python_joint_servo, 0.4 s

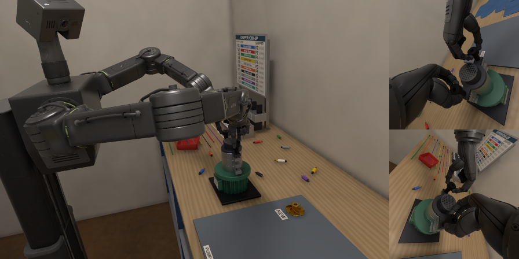R joints 101 34 -108 91 107 -43 -13, 561 -57 221, -1 -2 -100, 45 89 -3, 19, tips 16 23 104, 20 55 104, 5 56 105, -8 34 50, -18 33 45. L joints 107 32 -115 101 76 -44 46, 560 50 220, -1 1 -100, -85 53 2, 20, tips 12 -24 104, 20 -57 105, 5 -58 105, -8 -33 50, -18 -33 45. Torso joints 831. Base. Camera 285 -818 604, 17 91 -37, 97 -22 -9
right.servo_j([1.770, 0.595, -1.887, 1.583, 1.862, -0.756, -0.222])
right.gripper.move(0.019)
right.move_thumb(0.016, 0.023, 0.104)
right.move_index(0.020, 0.055, 0.104)
right.move_middle(0.005, 0.056, 0.105)
right.move_ring(-0.008, 0.034, 0.050)
right.move_little(-0.018, 0.033, 0.045)
left.servo_j([1.876, 0.557, -2.005, 1.762, 1.318, -0.766, 0.810])
left.gripper.move(0.020)
left.move_thumb(0.012, -0.024, 0.104)
left.move_index(0.020, -0.057, 0.105)
left.move_middle(0.005, -0.058, 0.105)
left.move_ring(-0.008, -0.033, 0.050)
left.move_little(-0.018, -0.033, 0.045)
torso.move(0.831)
base.move(0.000, 0.000, 0.000)

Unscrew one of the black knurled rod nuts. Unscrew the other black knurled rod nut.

right.servo_j([1.577, 0.438, -1.620, 1.153, 2.203, -1.283, -1.242])
right.gripper.move(0.006)
right.move_thumb(0.016, 0.024, 0.104)
right.move_index(0.020, 0.054, 0.104)
right.move_middle(0.005, 0.055, 0.105)
right.move_ring(-0.008, 0.033, 0.049)
right.move_little(-0.018, 0.034, 0.045)
left.servo_j([1.906, 0.375, -2.022, 1.763, 1.144, -1.216, 1.711])
left.gripper.move(0.007)
left.move_thumb(0.012, -0.025, 0.104)
left.move_index(0.020, -0.056, 0.105)
left.move_middle(0.005, -0.057, 0.105)
left.move_little(-0.018, -0.034, 0.045)
